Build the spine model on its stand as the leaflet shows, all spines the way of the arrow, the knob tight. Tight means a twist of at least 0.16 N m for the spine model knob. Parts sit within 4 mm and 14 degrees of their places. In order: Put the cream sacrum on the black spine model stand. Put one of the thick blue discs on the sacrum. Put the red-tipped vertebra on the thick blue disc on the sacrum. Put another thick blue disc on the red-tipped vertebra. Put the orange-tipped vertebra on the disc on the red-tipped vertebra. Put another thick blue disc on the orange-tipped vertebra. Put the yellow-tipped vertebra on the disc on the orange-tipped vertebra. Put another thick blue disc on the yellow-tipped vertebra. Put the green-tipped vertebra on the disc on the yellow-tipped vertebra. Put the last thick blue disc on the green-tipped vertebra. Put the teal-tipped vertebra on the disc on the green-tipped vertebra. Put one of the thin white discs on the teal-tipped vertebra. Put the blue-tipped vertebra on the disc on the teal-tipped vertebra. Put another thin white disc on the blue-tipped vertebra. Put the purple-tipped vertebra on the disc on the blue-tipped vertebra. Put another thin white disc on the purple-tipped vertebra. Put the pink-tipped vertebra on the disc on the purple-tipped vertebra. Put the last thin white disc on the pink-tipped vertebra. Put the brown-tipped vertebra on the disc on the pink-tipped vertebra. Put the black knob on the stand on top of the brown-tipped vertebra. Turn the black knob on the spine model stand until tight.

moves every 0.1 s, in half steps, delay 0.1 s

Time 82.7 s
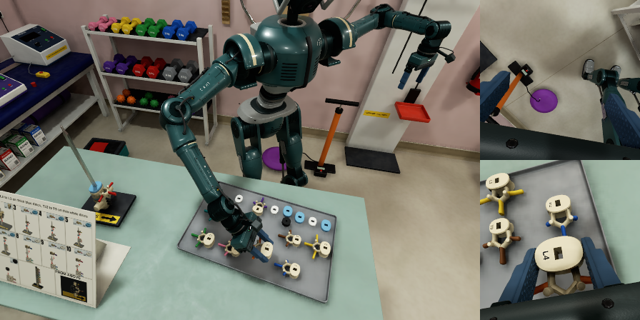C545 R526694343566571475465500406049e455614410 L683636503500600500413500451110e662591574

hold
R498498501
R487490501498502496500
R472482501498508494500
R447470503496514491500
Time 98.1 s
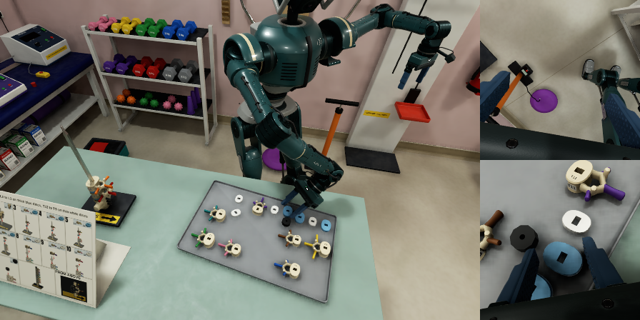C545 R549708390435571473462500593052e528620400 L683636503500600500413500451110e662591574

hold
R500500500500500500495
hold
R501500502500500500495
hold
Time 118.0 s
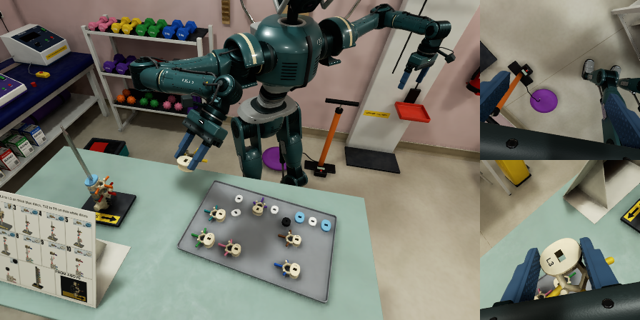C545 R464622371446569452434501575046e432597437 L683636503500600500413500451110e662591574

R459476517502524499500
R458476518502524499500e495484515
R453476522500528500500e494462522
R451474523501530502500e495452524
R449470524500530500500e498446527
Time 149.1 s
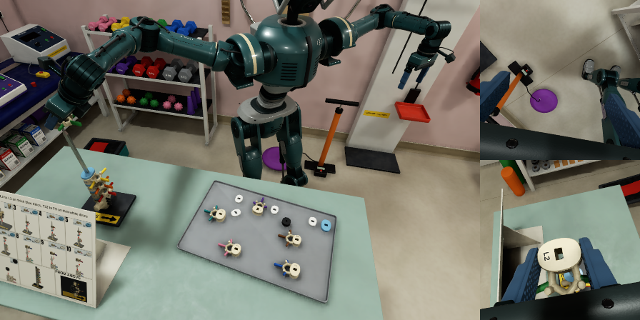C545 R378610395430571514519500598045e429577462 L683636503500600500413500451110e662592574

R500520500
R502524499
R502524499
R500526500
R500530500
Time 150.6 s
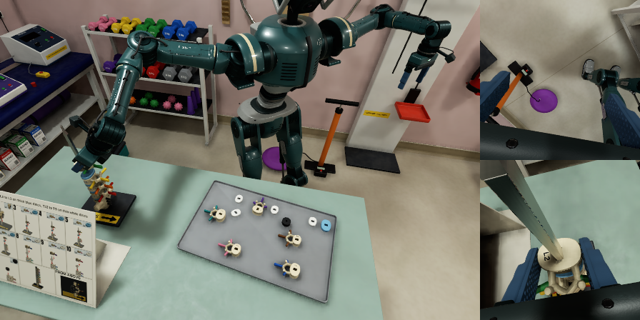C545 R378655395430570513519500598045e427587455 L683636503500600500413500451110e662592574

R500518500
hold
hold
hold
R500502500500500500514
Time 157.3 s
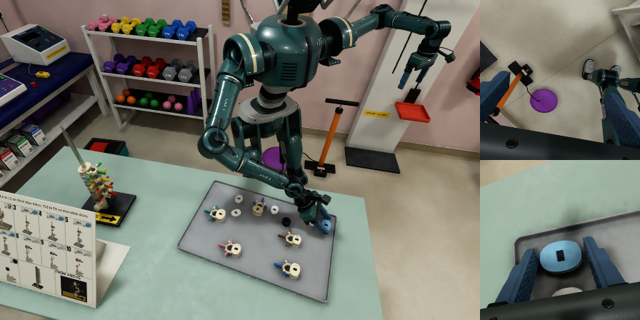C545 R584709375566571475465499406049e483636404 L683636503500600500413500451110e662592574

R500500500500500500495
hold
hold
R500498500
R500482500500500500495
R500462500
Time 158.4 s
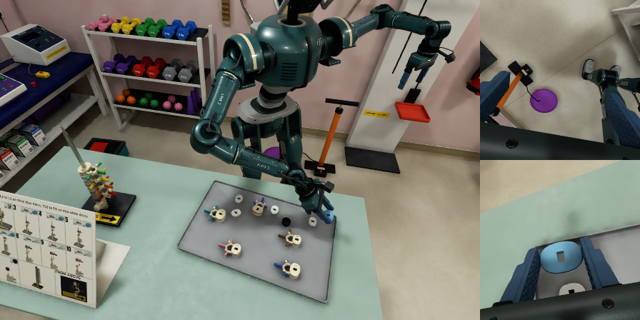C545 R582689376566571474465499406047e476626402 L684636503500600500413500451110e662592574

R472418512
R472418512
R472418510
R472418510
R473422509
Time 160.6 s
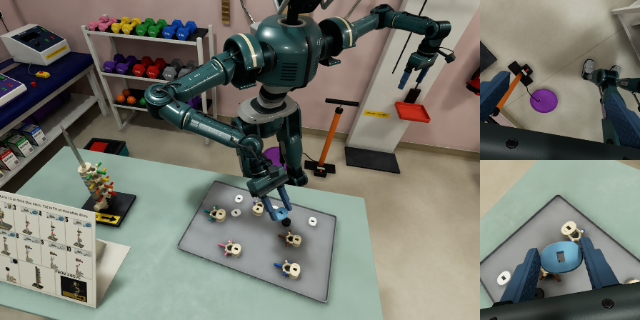C545 R524664353534571438412500452047e442607422 L683636503500600500413500451110e662592574

R247496446501600502500
R219480473499610503500
R198456504499620503500e456438586
R195432538500624500500e468430583
R201404574500626500500e480424580
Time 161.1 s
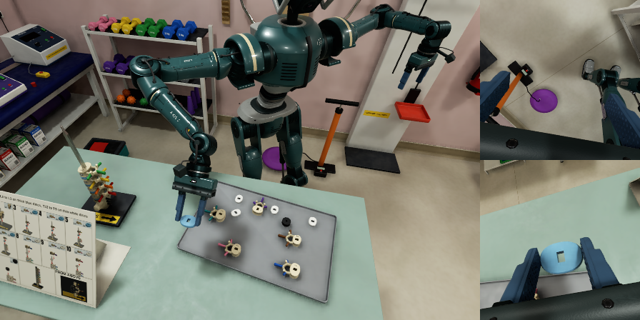C545 R450655350465570438413500549047e430593443 L683636503500600500413500451110e662592574

R230382606501624502500
R272368623501616502500
R325370624502600499500e501450549
R372380613502582499500e507452536
R412398596502564499500e509460522
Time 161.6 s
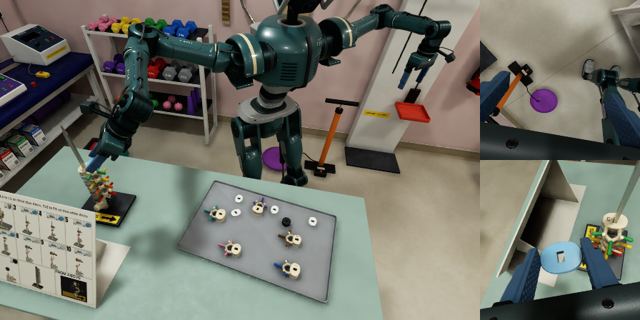C545 R399626377430570487483501599047e428580457 L683636503500600500413500451110e662592574

R443420576502548499500e509470516
R464440554502534499500e508478508
R478460535502522499500
R491480519502512499500
hold
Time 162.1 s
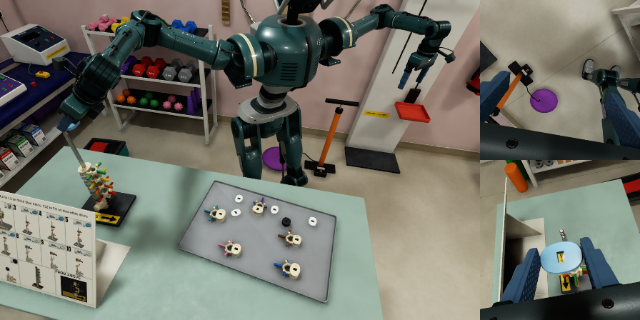C545 R387608393430571513518500598047e430572461 L683636503500600500413500451110e662592574

R500500500
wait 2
R482502503
R466502506
R457502507500502500500
R461504506
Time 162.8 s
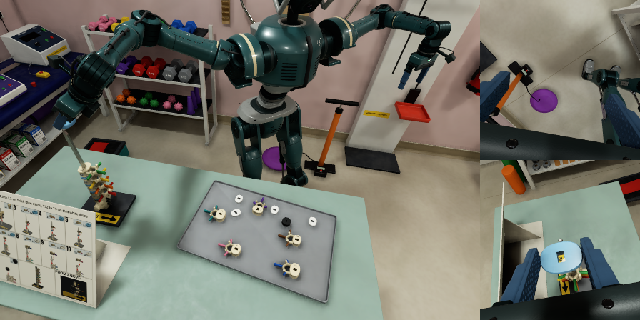C545 R382608394431571513519500598047e430573461 L683636503500600500413500451110e662592574

R476508504
R490512502
R498514501
R500514500
R502518499
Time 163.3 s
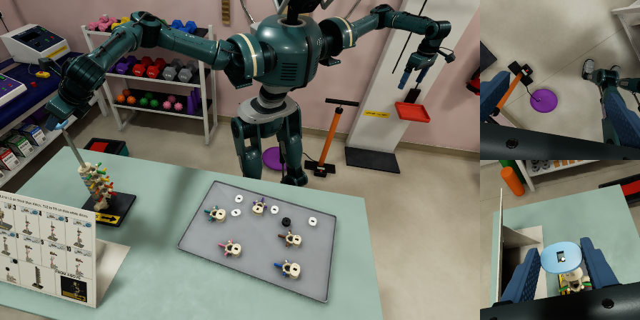C545 R378611395430571514519500598047e430573461 L684636503500600500413500451110e662592574

R502524499
R500526500
R500528500
R500530500
R502534499
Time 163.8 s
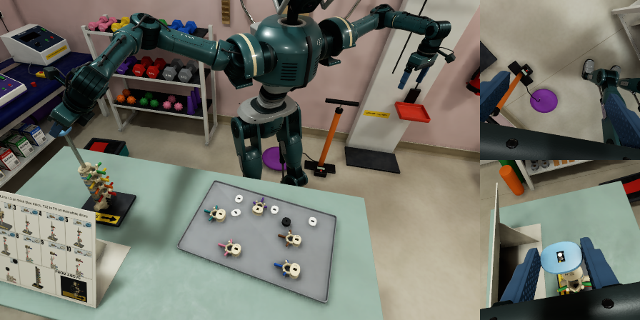C545 R378618395430570514519500598047e429575461 L683636503500600500413500451110e662592574

R500554500
R500574500
R500590500
R502596499
R502594499
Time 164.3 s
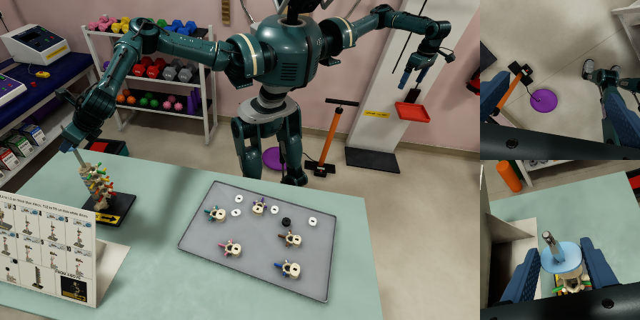C545 R378633395430570514519500598047e429578460 L683636503500600500413500451110e662592574

R500584500
R500564500
R500540500
R500518500
hold
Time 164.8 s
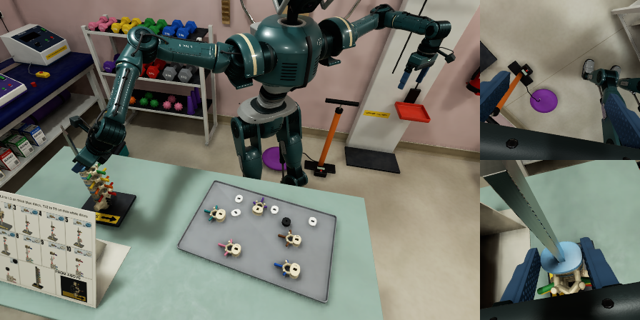C545 R378652395430570513519500598047e428582455 L683636503500600500413500451110e662592574

hold
hold
R502504499500500500515
R502504499500500500514
hold
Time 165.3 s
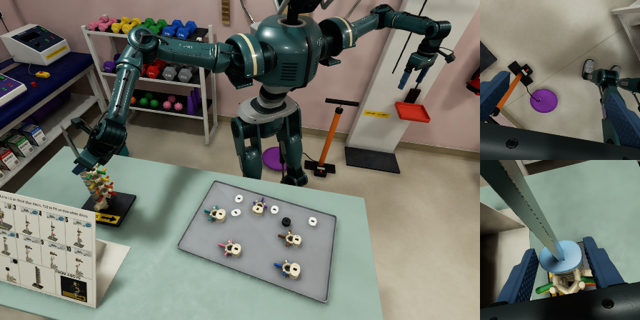C545 R378653395430570513519500598061e428582454 L683636503500600500413500451110e662592574

hold
R506488500
R517474499
R530456500500502500500e499492518
R546436500
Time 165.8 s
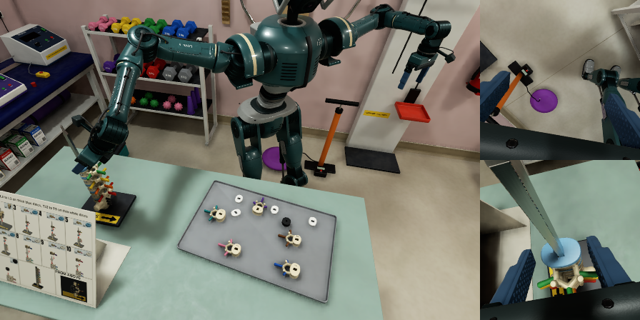C545 R382648395430570514519500598061e428581456 L683636503500600500413500451110e662592574

R557438496500494500500
R563456491501480502500
R565484485501464502500
R566508481500452500500
R567522478500446500500
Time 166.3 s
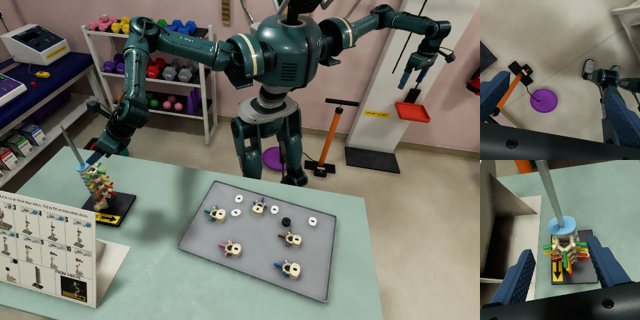C545 R398639392428570497496500600061e429576463 L684636503500600500413500451110e662592574

R567526478500444500500
R567526478501442497500e500494530
R566526481501442497500e500496530
R565528483500444500500e500498526
R565528485500444500500
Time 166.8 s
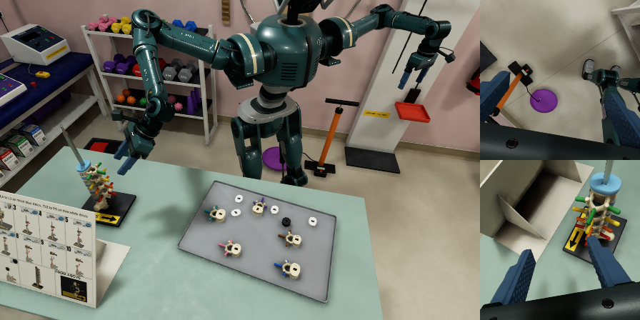C545 R413645387437570466452500588061e429574469 L683636503500600500413500451110e662592574

R567528485499442498500
R566528487499442498500
R564530488500442500500
R565530490500444500500e498508512
R566532492500444500500e496510510
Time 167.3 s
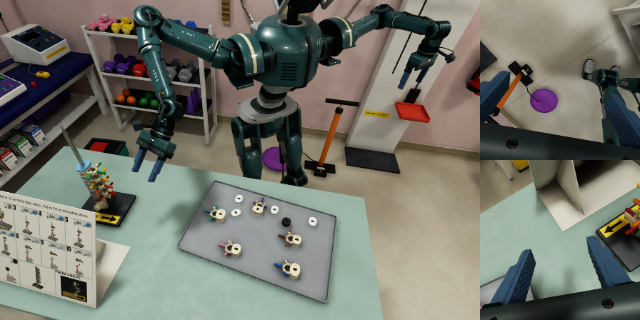C545 R433654383465570437412499547061e429574475 L684636503500600500413500451110e662592574

R564532492499442498500e498510505
R565534494499442498500
R566536496500444500500
R565538499500444500500
R563538499500444500500
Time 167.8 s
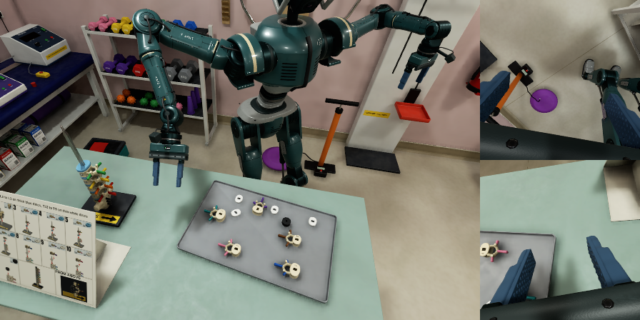C545 R448662381497570428400499502061e428576475 L684636503500600500413500451110e662592574

R564540501500442500500
R564542501502442499500
R564544503502444499500
R565546505500444500500
R565546505500444500500
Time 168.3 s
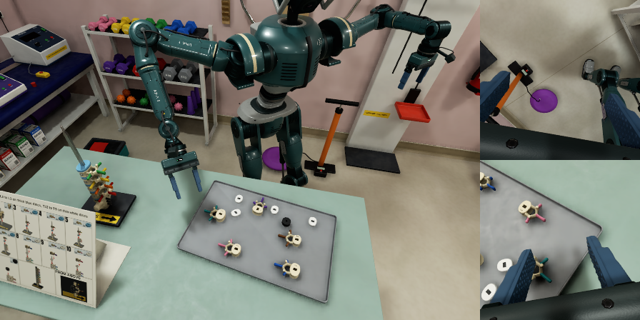C545 R467675381536570439415499448061e427583464 L684636503500600500413500451110e662592574

R564550508502442499500
R562552508502444499500
R560552509500446500500
R556548509500450500500
R547544508500456500500
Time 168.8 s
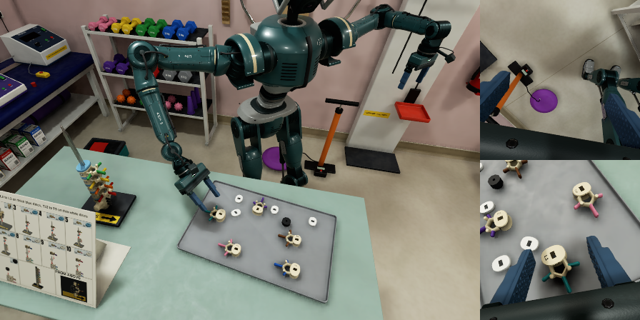C545 R483688383561571465451499413061e428593447 L683636503500600500413500451110e662592574

R535534505501468502500
R523524503501478502500
R514512503500488500500
hold
hold
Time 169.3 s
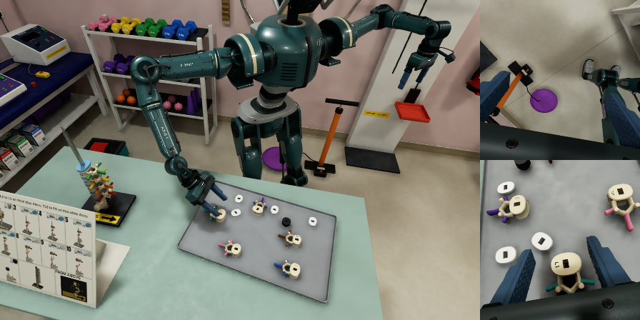C545 R489694384567571477468499405061e430597440 L683636503500600500413500451110e662592574

hold
R499516498500502500500
R499530498500504500500
R499538498
R500538500500502500500
R500538500
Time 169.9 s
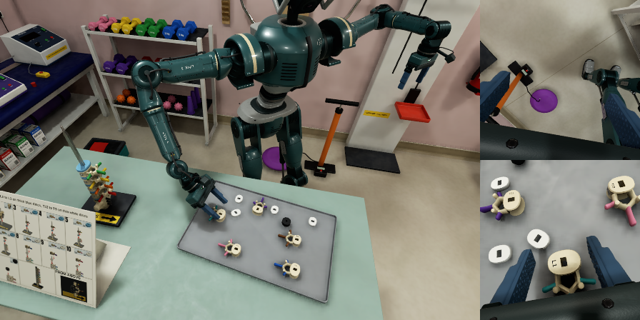C545 R488699384566571476466499406061e431600438 L683636503500600500413500451110e662592574

R500534500
R500530500
R500526500
R500516500
hold
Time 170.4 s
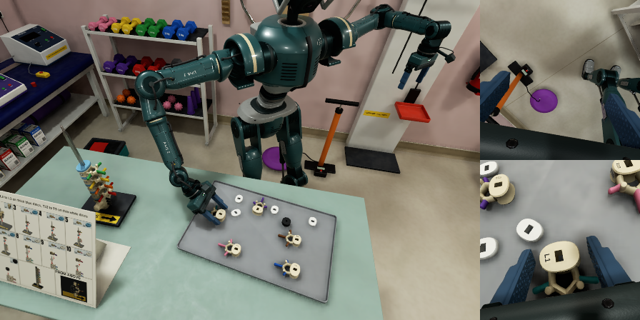C545 R489708384566571475466499406061e434605432 L683636503500600500413500451110e662592574

hold
R500500500500502500493
hold
R500502500500500500493
R500500500500500500493
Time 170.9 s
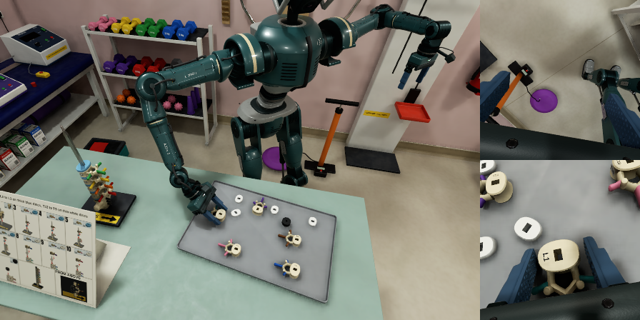C545 R489708384566571475465499406050e434605432 L683636503500600500413500451110e662592574

R500500500500500500493
R500500500500500500493
R500500500500500500493
hold
R500496500500500500493
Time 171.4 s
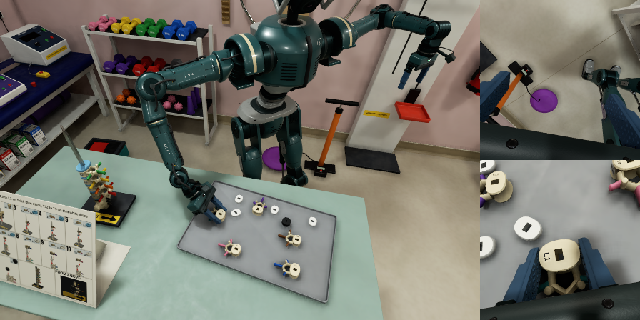C545 R489708384566571475465499406043e434605432 L683636503500600500413500451110e662592574

R500482500500500500504
R500466500
R500450500
R500444500
R500448500
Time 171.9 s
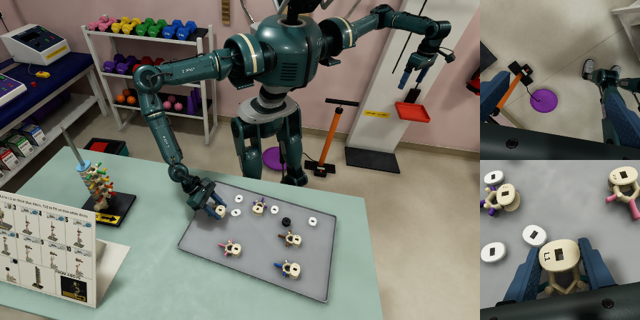C545 R488699384566571475465499406043e431600438 L683636503500600500413500451110e662592574

R500460500
R500476500
hold
hold
hold
R495496498500506500500
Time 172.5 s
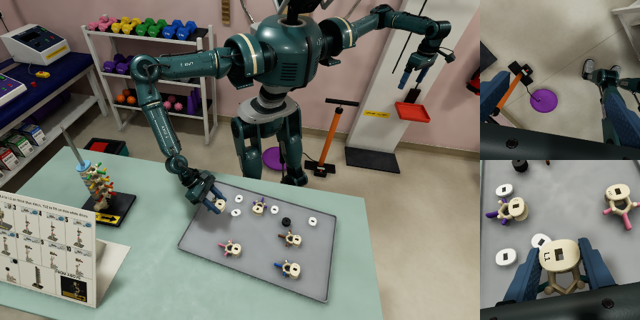C545 R488693384566571475465499406043e430597441 L683636503500600500413500451110e662592574

R487490495500516500500
R477480492499526498500
R469470489499536498500
R459462485497548499500
R449456482497556497500
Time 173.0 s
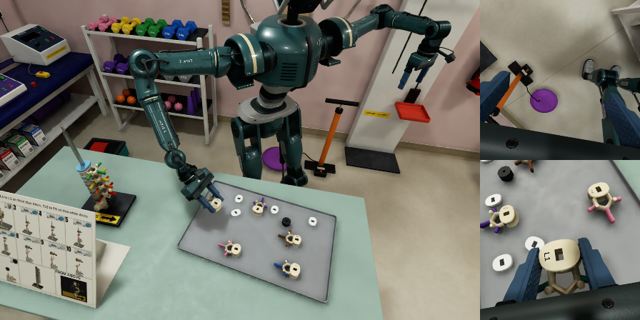C545 R484689382561570463449499414043e429594446 L683636503500600500413500451110e662592574

R445450482497558497500
R443446483497558497500
R441444484497558497500
R439442485497558497500
R435438484497558499500
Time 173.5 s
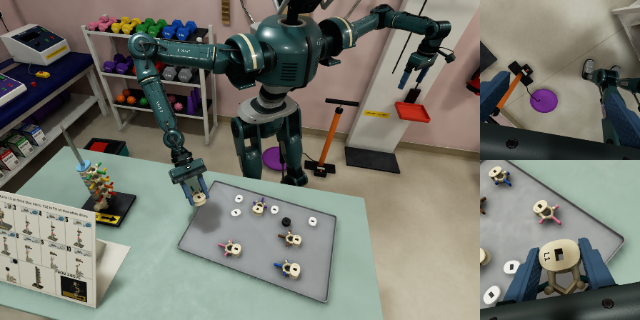C545 R468674378532567433410499456043e425587466 L684636503500600500413500451110e662592574

R435436486497558499500e502482545
R432434488496558500500e503488542
R431432490496558500500e503488533
R428430494496558502500e506482524
R427428496498558501500e506482515
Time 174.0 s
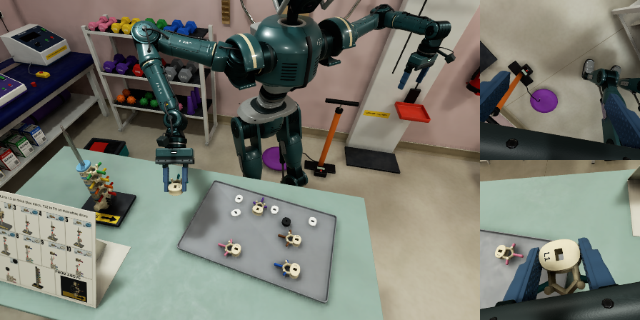C545 R450657375494565424400500508043e427582476 L683636503500600500413500451110e662592574

R423426498498558501500e506484508
R422426500498558501500e504486500
R422428505498560501500e503490492
R421428509500560500500e502488490
R420430512501558502500e501492482
